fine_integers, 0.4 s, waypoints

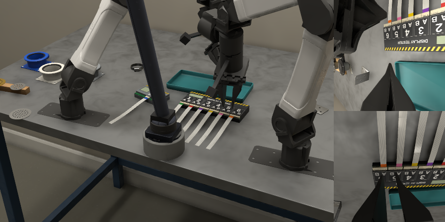R 173 -106 57, 27 3 -96, -9 100 0, 20. L 279 -61 93, -41 -60 -69, 32 61 -72, 0. Camera -841 -388 647, 79 35 -50, 40 -92 -2
17350,-10592,5730,-1251,28670,195,2027,27864,-6052,9265,-6814,-25812,10850,0

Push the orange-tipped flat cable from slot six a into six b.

16722,-11352,5745,1342,28687,-91,2027,25241,-10590,5856,-7783,-24293,12494,0
